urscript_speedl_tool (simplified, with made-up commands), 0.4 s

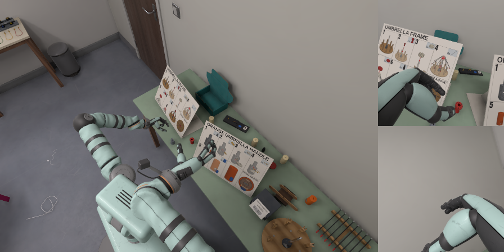R -13 590 310, 16 31 94, 97 -25 -8, 81, tips 13 -10 103, 18 89 104, 3 90 105. L -195 1149 722, 71 62 -32, -31 -13 -94, 15, tips 13 -20 104, 13 -58 105, 5 -36 62. Base. Camera 1382, -4 84 54, 100 5 0

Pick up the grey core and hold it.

right: speedl(in_tool([0.000, 0.002, 0.001, 0.00, 0.00, 0.00]), a=5)
right: rq_move(0)
right: set_thumb([0.000, 0.000, 0.000])
right: set_index([0.000, 0.000, 0.000])
right: set_middle([0.000, 0.000, 0.000])
left: speedl(in_tool([-0.192, -0.053, 0.103, -0.08, -0.06, 0.32]), a=5)
left: rq_move(209)
left: set_thumb([0.000, 0.000, 0.000])
left: set_index([0.000, 0.000, 0.000])
left: set_middle([0.000, 0.000, 0.000])
set_base([0.000, 0.000, 0.000])
